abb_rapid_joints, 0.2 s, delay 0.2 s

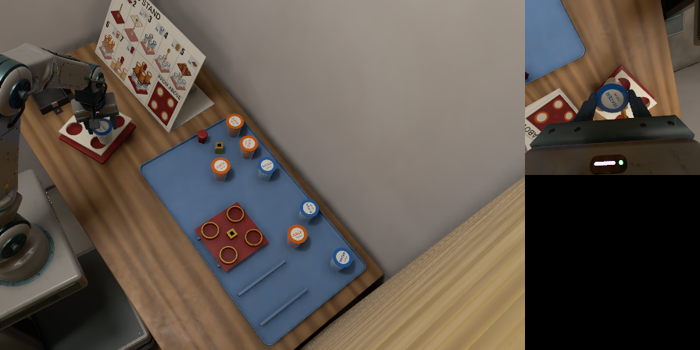R joints -23 21 15 124 -10 36 -31, 382 240 151, 1 0 -100, -98 22 -1, 56. Torso joints 542. Base. Camera 262 -564 1330, 33 34 -88, 84 -52 12
MoveAbsJ [-23.5,20.6,15.5,124.2,-9.6,36.0,-31.4], vmax, fine, tool0;
g_MoveTo 55.7;
Set_torso [542.0];
Set_base [0.0,0.0,0.0];

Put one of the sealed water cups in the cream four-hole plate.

MoveAbsJ [-28.6,22.3,14.9,124.8,-10.2,34.1,-22.9], vmax, fine, tool0;
g_MoveTo 45.8;
